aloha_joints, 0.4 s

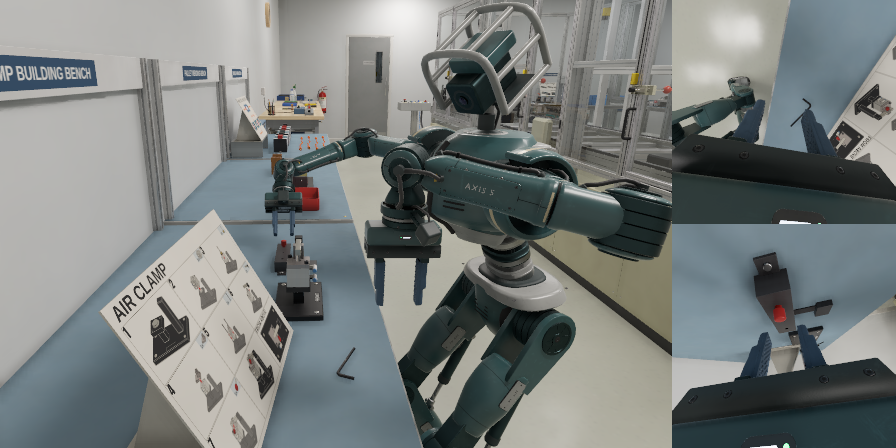R joints 98 76 -112 92 -42 62 98, 458 -323 78, 14 70 -71, -98 19 0, 36. L joints 118 76 -104 114 101 -100 -64, 382 358 181, 1 0 -100, 98 -21 1, 50. Torso joints 336. Base. Camera 661 1001 517, -25 -92 -30, -97 26 0
[2.066, 1.321, -1.809, 1.982, 1.771, -1.737, -1.123, 0.45, 1.709, 1.324, -1.950, 1.600, -0.736, 1.075, 1.715, 0.33, 0.336, 0.000, 0.000, 0.000]

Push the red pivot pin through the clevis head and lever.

[2.066, 1.321, -1.809, 1.982, 1.771, -1.737, -1.123, 0.45, 1.703, 1.330, -1.950, 1.603, -0.735, 1.056, 1.718, 0.33, 0.336, 0.000, 0.000, 0.000]
